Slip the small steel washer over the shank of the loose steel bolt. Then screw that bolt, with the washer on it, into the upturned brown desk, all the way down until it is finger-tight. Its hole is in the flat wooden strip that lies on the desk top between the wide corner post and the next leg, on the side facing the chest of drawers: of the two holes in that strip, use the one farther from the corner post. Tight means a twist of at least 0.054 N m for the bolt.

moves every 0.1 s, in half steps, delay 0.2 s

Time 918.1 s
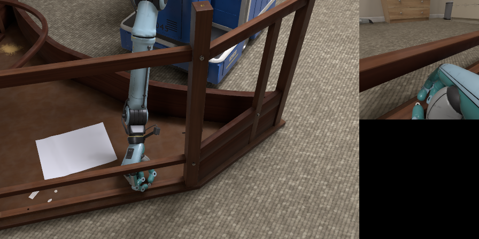C547 R478814460546583469444500417003t521541628i522571630m508552588r488547579l474547571e479677560

Rt500504500i501495500
Rt500504500i501495500
R500498500500502500500t500499500i500499500
Rt500504497i500496497m500500499r500501499l501500499
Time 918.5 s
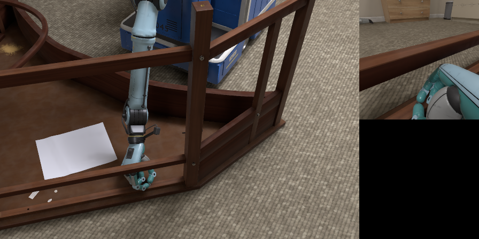C547 R478815460547583470445501417000t521544628i522566630m508552588r488547579l474547571e479677560

R500500500t501509495i501492494m500500496r500500496l501500497
R500500500500504500500t501511494i502488493
R500500500500518500500m500500496r500500496l501500497
R501500502498534501500t502512494m500500496r500500497l501501497e537508524
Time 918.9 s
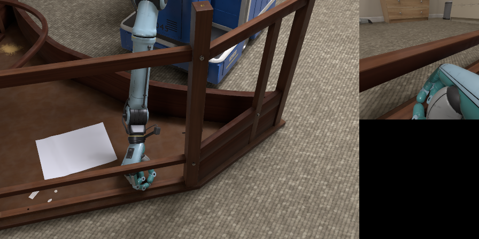C547 R478814460546583469444501417000t521544628i522566630m508552585r488548576l475547569e479676560

R502500503500544500500m500500496r500500497e549504520
R505500503500550500500m500500496r500501497l500500497e551494500
R505500503500550500500m500500496r500501497l500500497e549486481
R504500502500552500500e552484469
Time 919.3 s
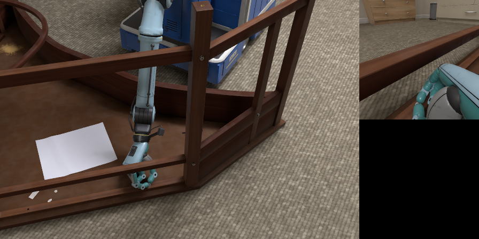C547 R478814460540583461430500429000t520543628i522565630m508552580r489548572l475548565e484677563

R504500502501558502500m500501497r499501497l500501498
R506500501501562502500
R506500501501566502500
R507500499501564502500m500501499r500502498l500501499
